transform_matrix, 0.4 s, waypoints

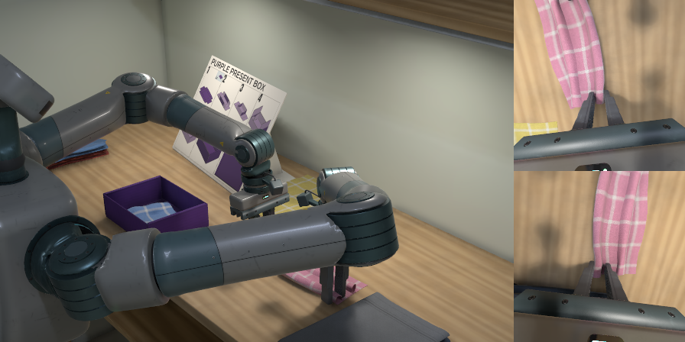R 612 -216 814, 4 9 -100, 100 0 4, 25. L 602 -3 814, 3 -8 -100, -100 0 -3, 22. Base. Camera -381 -1306 1754, 54 73 -41, 79 -61 -3
right matrix: -0.001 0.999 0.038 0.612 0.996 -0.002 0.089 -0.216 0.089 0.038 -0.995 0.814; gripper: 0.025
left matrix: -0.001 -0.999 0.033 0.602 -0.997 -0.002 -0.082 -0.003 0.082 -0.033 -0.996 0.814; gripper: 0.022
base: 0.000 0.000 0.000

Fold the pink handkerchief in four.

right matrix: -0.003 1.000 0.029 0.622 0.996 0.000 0.088 -0.216 0.087 0.029 -0.996 0.813; gripper: 0.014
left matrix: -0.010 -0.999 0.040 0.611 -0.996 0.007 -0.091 -0.003 0.091 -0.040 -0.995 0.813; gripper: 0.014
